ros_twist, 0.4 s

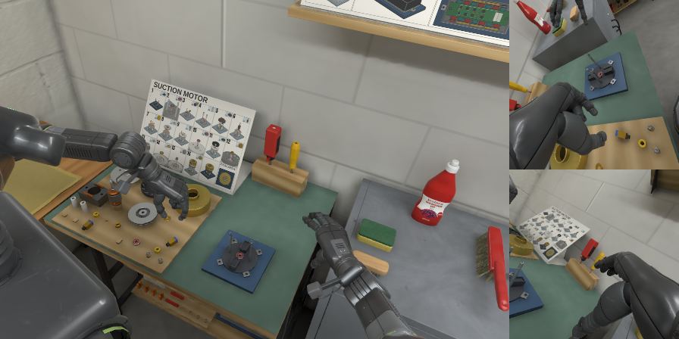R 558 -183 152, 33 56 -76, 49 59 64, 96, tips 15 -12 123, 21 106 124, 4 106 125, -13 107 122, -28 104 102. L 396 156 135, -3 3 -100, -56 83 5, 18, tips 15 -23 124, 15 -69 126, 7 -44 74, -10 -41 66, -21 -39 59. Base. Camera -17 -388 868, 63 44 -64, 62 -79 7

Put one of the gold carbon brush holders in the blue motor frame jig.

right_twist: {linear: {x: 0.000, y: 0.001, z: 0.000}, angular: {x: 0.00, y: 0.00, z: 0.00}}
right_gripper: {position: 0.096}
right_thumb: {thumb_x: 0.000, thumb_y: 0.000, thumb_z: 0.000}
right_index: {index_x: 0.000, index_y: 0.000, index_z: 0.000}
right_middle: {middle_x: 0.000, middle_y: 0.000, middle_z: 0.000}
right_ring: {ring_x: 0.000, ring_y: 0.000, ring_z: 0.000}
right_little: {little_x: 0.000, little_y: 0.000, little_z: 0.000}
left_twist: {linear: {x: -0.103, y: 0.203, z: -0.045}, angular: {x: -0.03, y: -0.02, z: -0.28}}
left_gripper: {position: 0.009}
left_thumb: {thumb_x: 0.001, thumb_y: -0.008, thumb_z: -0.001}
left_index: {index_x: 0.001, index_y: 0.007, index_z: -0.001}
left_middle: {middle_x: -0.002, middle_y: 0.000, middle_z: 0.000}
left_ring: {ring_x: 0.000, ring_y: 0.000, ring_z: -0.002}
left_little: {little_x: 0.000, little_y: 0.000, little_z: 0.000}
cmd_vel: {linear: {x: 0.000, y: 0.000}, angular: {z: 0.000}}
